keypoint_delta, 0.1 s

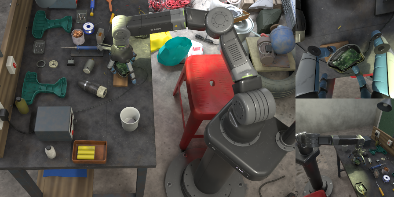R -52 1243 913, 0 100 0, 81 0 59, 65, tips 0 -40 146, 91 0 145, 0 41 146, -91 0 145. Camera 1293, 4 85 52, 100 -5 0

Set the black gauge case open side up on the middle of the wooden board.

R492514476511500507487500490t500512497i500500500m500483495r500500500
